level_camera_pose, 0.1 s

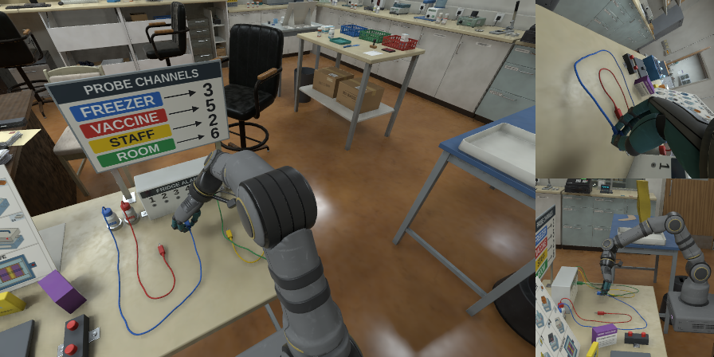R -223 555 436, -19 96 22, -76 0 -66, 7, tips 13 29 104, 20 48 105, 5 49 105. Base. Camera 622, 0 66 75, 100 0 0
R444639359481596522424500434007t500500500i500500500m500500500 B500500500

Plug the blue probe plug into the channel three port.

R439639369481596523422500438000t501515495i499494498m500492497
